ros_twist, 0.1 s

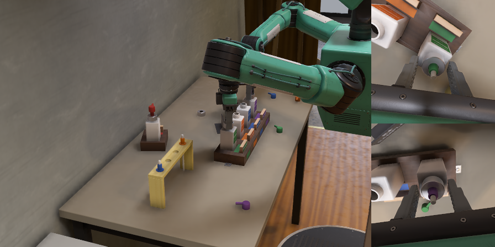R 462 -114 133, 0 0 -100, 13 -99 0, 48. L 443 185 136, 0 0 -100, -43 90 0, 48. Base. Camera -105 1645 867, 40 -81 -43, -90 -43 -3

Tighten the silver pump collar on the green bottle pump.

right_twist: {linear: {x: 0.000, y: 0.000, z: 0.000}, angular: {x: 0.01, y: -0.01, z: 0.98}}
right_gripper: {position: 0.048}
left_twist: {linear: {x: -0.008, y: 0.003, z: -0.005}, angular: {x: 0.00, y: -0.02, z: 0.89}}
left_gripper: {position: 0.048}
cmd_vel: {linear: {x: 0.000, y: 0.000}, angular: {z: 0.00}}
